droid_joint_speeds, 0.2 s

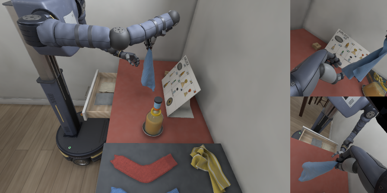R joints 88 3 -75 45 116 -108 -114, 552 19 1156, 6 16 -98, -95 33 0, 0, tips 13 45 125, 22 53 126, 4 52 127, -13 47 122, -28 49 109. L joints -16 35 -22 119 -19 -17 124, 462 135 974, 49 -82 -30, -86 -51 0, 23, tips 15 -28 124, 21 -65 125, 4 -66 126, -13 -66 121, -28 -69 109. Torso joints 810. Base. Camera 492 -847 1572, 5 73 -69, 100 1 8

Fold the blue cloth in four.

[0.06, -0.08, -0.15, -0.11, 0.09, -0.16, -0.37, 1.00, 0.000, 0.000, 0.000, 0.000, 0.000, 0.000, 0.000, 0.000, 0.000, 0.000, 0.000, 0.000, 0.000, 0.000, 0.000, -0.01, -0.01, 0.01, -0.02, -0.01, 0.02, 0.00, 0.76, 0.000, 0.000, 0.000, 0.000, 0.000, 0.000, 0.000, 0.000, 0.000, 0.000, 0.000, 0.000, 0.000, 0.000, 0.000, 0.006, 0.000, 0.000, 0.00]
